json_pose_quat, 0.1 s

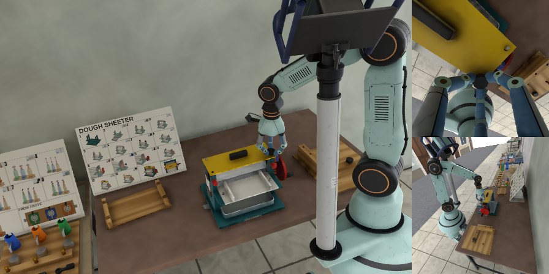R 266 194 229, 0 0 -100, 12 -99 0, 22, tips 0 -18 145, 16 10 146, -16 10 146. Base. Camera -596 655 978, 80 -21 -57, -31 -95 -10
{"arm": {"position": [0.266, 0.194, 0.229], "rotation": [0.001, 0.998, 0.060, 0.000], "gripper": 0.022, "thumb": [0.000, -0.018, 0.145], "index": [0.016, 0.010, 0.146], "middle": [-0.016, 0.010, 0.146]}, "base": [0.000, 0.000, 0.000]}

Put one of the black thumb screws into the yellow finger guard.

{"arm": {"position": [0.266, 0.193, 0.226], "rotation": [0.000, 0.985, -0.170, -0.001], "thumb": [0.000, 0.011, 0.127], "index": [-0.021, -0.011, 0.114], "middle": [0.021, -0.012, 0.114]}}
